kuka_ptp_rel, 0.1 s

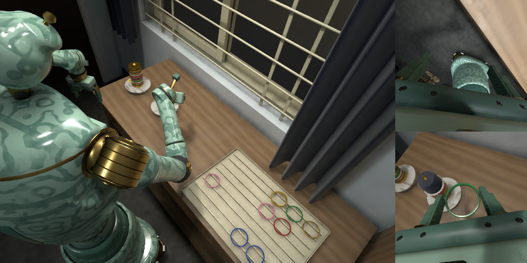R joints 37 12 -37 100 31 -87 -127, 599 -87 187, 72 15 -68, 22 -98 1, 67. L joints 80 60 -91 115 103 -94 95, 423 279 165, 1 0 -100, 17 -98 0, 110. Torso joints 318. Base. Camera -132 -501 980, 58 23 -78, 42 -90 5

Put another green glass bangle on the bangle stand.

R: PTP_REL {A1 3.21, A2 -1.82, A3 -1.56, A4 -5.29, A5 1.51, A6 3.41, A7 -3.77}
R: GRIP(64.0)
L: PTP_REL {A1 -0.03, A2 -0.02, A3 -0.01, A4 -0.05, A5 -0.03, A6 0.03, A7 -0.03}
